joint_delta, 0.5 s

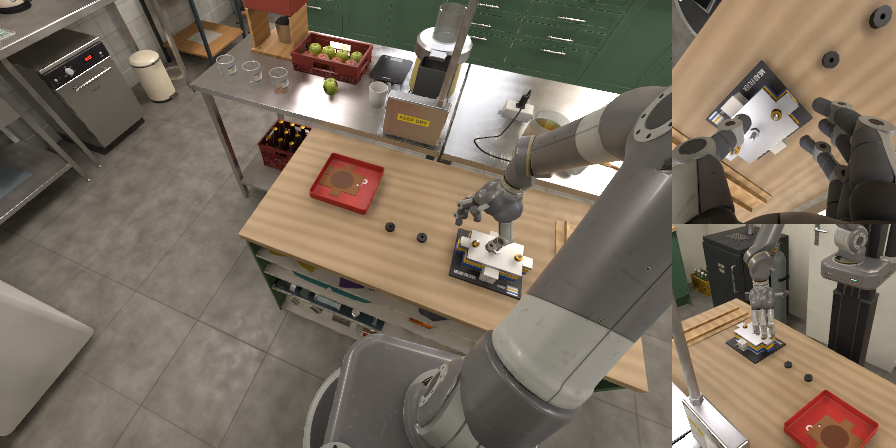R joints 24 33 14 109 -21 47 -55, 558 -97 1005, -2 4 -100, 78 62 1, 93, tips 0 -57 176, 30 45 178, 0 59 178, -30 35 178. Torso joints 873. Base. Camera 8 175 1730, 53 14 -83, 26 -97 0

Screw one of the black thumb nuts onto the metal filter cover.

R410527603482378522265460t500521500i500487500m500478500r500498500 B500500500
